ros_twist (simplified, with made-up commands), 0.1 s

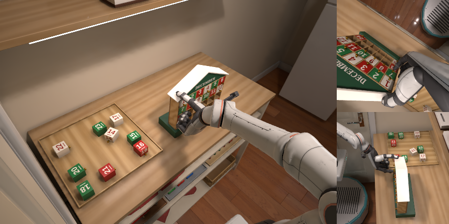R 602 -137 190, 98 -2 -19, -19 -13 -97, 73, tips 18 0 176, 20 129 178, 9 62 105, -14 57 94, -30 56 84. Base. Camera 89 345 852, 55 -44 -71, -58 -81 6

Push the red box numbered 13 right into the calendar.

twist: {linear: {x: -0.039, y: 0.008, z: 0.031}, angular: {x: -0.10, y: 0.37, z: -0.09}}
gripper: {position: 0.045}
thumb: {thumb_x: 0.003, thumb_y: 0.011, thumb_z: 0.000}
index: {index_x: 0.000, index_y: 0.000, index_z: 0.000}
middle: {middle_x: 0.000, middle_y: 0.000, middle_z: 0.000}
ring: {ring_x: 0.000, ring_y: 0.000, ring_z: 0.000}
little: {little_x: 0.000, little_y: 0.000, little_z: 0.000}
cmd_vel: {linear: {x: 0.000, y: 0.000}, angular: {z: 0.00}}
